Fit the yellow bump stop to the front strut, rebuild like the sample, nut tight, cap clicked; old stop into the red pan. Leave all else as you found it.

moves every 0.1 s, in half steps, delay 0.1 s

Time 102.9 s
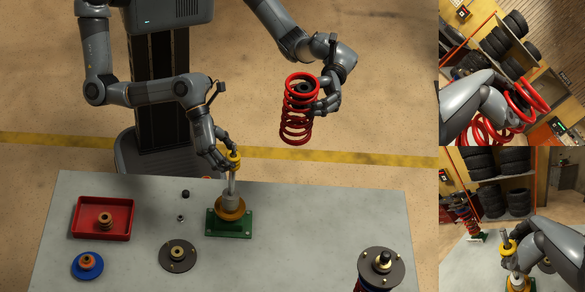C550 R517857535569571482475500403033t517519623i525569625m506569624r486543556e421867610 L560799535413500450450509586037t520489624i525434624m506437625r486457556e568855652

R499578504e485520527 Li501510497
R499576504e488518525 Li501509498
R497572503e491516522 Li501509498
R497562503e493514519 Li501509498
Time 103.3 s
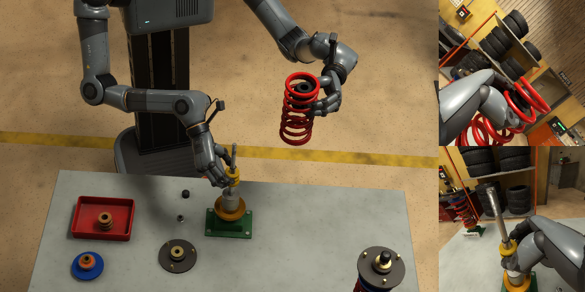C550 R517872535569571482475500403033t517519623i525569625m506569624r486543556e419870614 L560799535413500450450509586037t520489624i525434624m506437625r486457556e568855652

R497548503e495510513 Li501510497
R499534504e496506509 Li501510497
R499518504t502514497i499491498m500494498 Li501510497
R497504503t500499500i500499500m500499500 Li501509497
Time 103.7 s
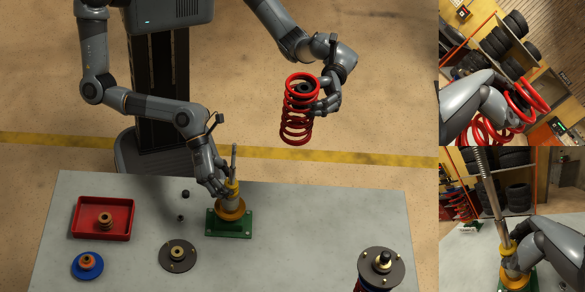C550 R517884535569571482475500403033t517519623i525569625m506569624r486543556e417872617 L560799535413500450450509586037t520489624i525434624m506438625r486457556e568855652

R497498503i500501500m500501500 Li501509497
Rt500499500i500501500m500502500 Li501509498
Rt500499500i500502500m500502500 Li501509498
Rt500498500i500502500m500502500 Li501509498
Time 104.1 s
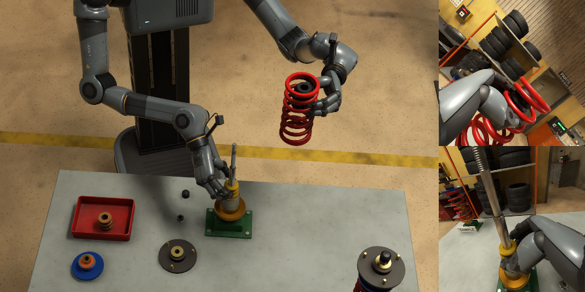C550 R517884535569571482475500403038t517517624i526571625m506571625r486543556e417872618 L560799535413500450450509586037t520489624i525434624m506437625r486457556e568855652

Rt500493500i501511499m500508500r500499504 Li501510497
Rt500491500i501513499m500511500r500497506 Li501510497
Rt500495500i501509500r500497507 Li501510497
Ri500503500r500499505 Li501509498
